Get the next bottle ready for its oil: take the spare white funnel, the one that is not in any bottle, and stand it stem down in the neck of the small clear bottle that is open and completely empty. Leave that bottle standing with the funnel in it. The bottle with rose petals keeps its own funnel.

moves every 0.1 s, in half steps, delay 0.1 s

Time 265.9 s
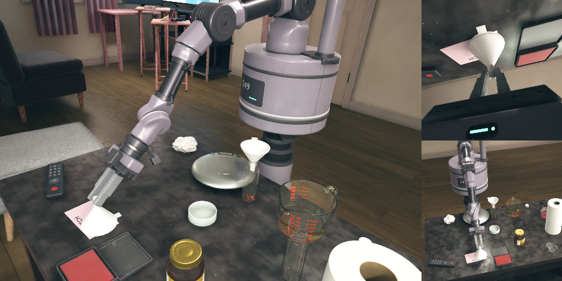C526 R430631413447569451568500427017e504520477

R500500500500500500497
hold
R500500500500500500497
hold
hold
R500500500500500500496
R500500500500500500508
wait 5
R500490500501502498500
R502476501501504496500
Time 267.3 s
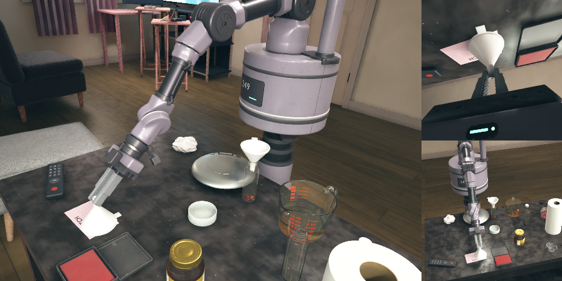C526 R430630413447570451568500426015e504519477

R509460511501514486500
R515450523500524473500
R528462537501538461500
R537480548499548453500
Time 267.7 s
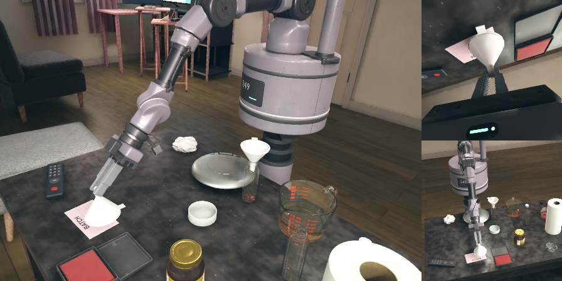C526 R432621417451576458556491418015e503504476

R541496552501552451500
R541502556501554451500
R542508558501558454500
R542512555499558453500
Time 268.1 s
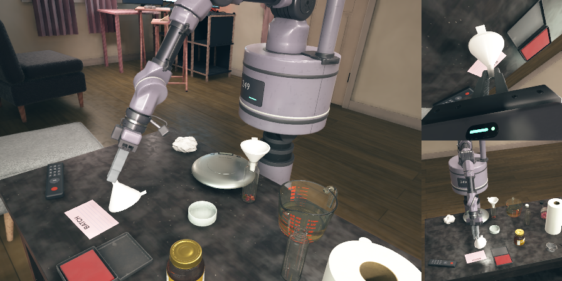C526 R441620428467591473514477404015e503496478

R541512552495554452500
R541512546491552451500
R541514542487552449500
R539514538485550449500
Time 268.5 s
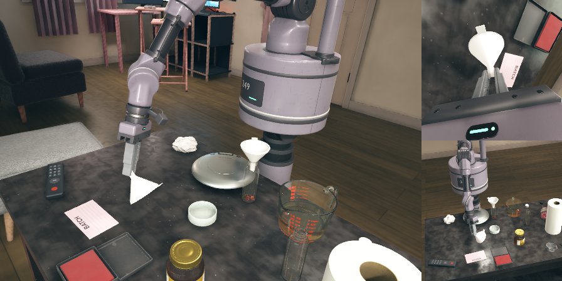C526 R450623439491597478465476409015e498496484

R537514534479550450500
R535516530476550451500
R532518528475550452500
R529520525474548454500
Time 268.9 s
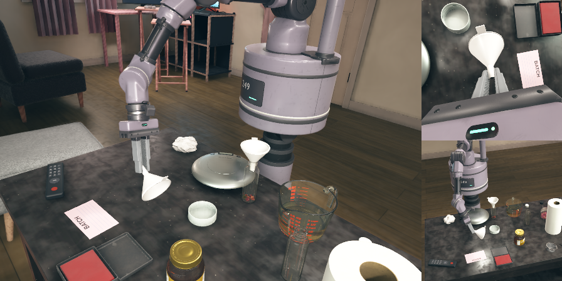C526 R458626446514591462427483434015e492502495

R524526522473544459500
R519530518476540465500
R512530511482528477500
R505524506489516487500
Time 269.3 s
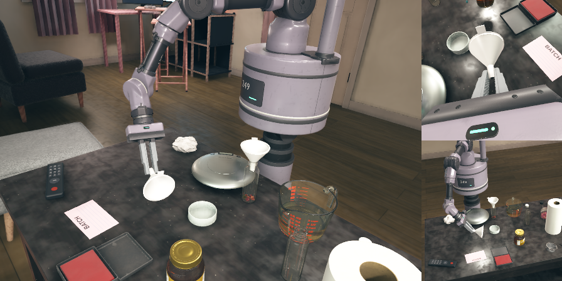C526 R463632450523577441408498462015e488513505

R502514501
hold
hold
R499508502
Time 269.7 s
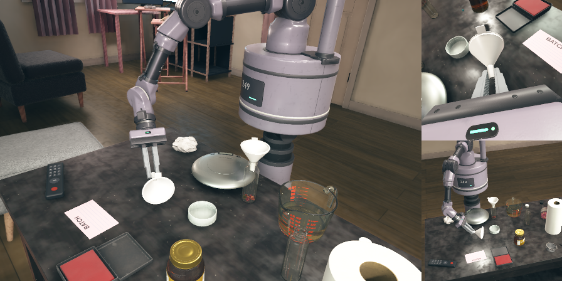C526 R463634450523574437406500466015e488516506

R499518502
R498524503
R498524506
R499526509
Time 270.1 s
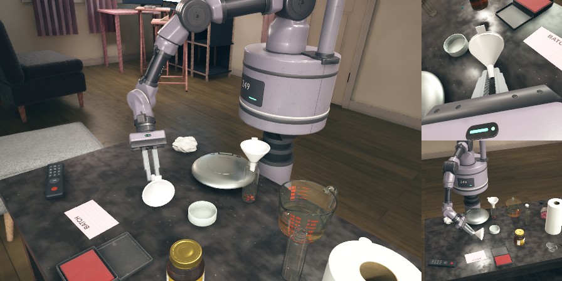C526 R463638451523574437406500466015e488521507

R495526511
R495526511
R496524509
R498522506
